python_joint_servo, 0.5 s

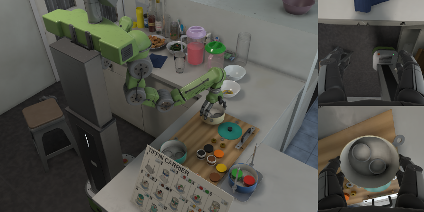R joints 36 -13 58 71 114 155 96, 405 -432 76, 0 0 -100, 95 -31 0, 124, tips 19 -73 146, 18 67 147, -18 67 147, -18 -72 146. L joints 10 -26 93 50 68 -157 148, 460 264 151, 0 0 -100, 0 -100 0, 126, tips 18 74 147, 18 -74 147, -18 -74 147, -18 74 147. Torso joints 699. Base. Camera -746 -1049 1253, 56 50 -66, 64 -77 -5
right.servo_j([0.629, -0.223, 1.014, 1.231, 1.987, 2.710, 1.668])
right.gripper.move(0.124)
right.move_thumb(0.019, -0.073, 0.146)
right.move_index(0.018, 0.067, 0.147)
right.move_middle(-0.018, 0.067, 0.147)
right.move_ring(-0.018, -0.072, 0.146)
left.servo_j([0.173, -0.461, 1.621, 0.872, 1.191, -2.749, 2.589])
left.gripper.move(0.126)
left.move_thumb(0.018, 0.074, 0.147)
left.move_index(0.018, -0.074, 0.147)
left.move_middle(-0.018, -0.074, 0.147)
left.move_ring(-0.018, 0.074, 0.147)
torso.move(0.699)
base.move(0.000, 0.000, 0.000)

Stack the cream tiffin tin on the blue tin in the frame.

right.servo_j([0.904, -0.103, 1.306, 0.859, 1.842, 2.865, 1.374])
right.gripper.move(0.108)
right.move_thumb(0.019, -0.053, 0.150)
right.move_index(0.018, 0.027, 0.150)
right.move_middle(-0.018, 0.028, 0.150)
right.move_ring(-0.018, -0.029, 0.152)
left.servo_j([0.174, -0.461, 1.620, 0.872, 1.191, -2.748, 2.588])
